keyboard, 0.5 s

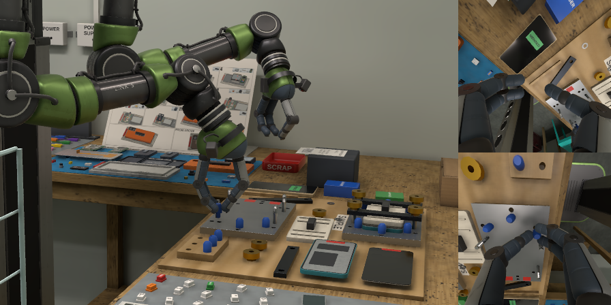R -6 356 1301, 0 100 0, -99 0 14, 3, tips 0 -10 146, 12 9 147, -12 11 147. L 111 282 1590, 0 100 0, 47 0 -88, 28, tips 0 23 129, 12 -22 130, -12 -22 130. Base. Camera 411, 1 20 98, 100 -3 0

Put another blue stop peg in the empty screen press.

R> d2 f12 x3
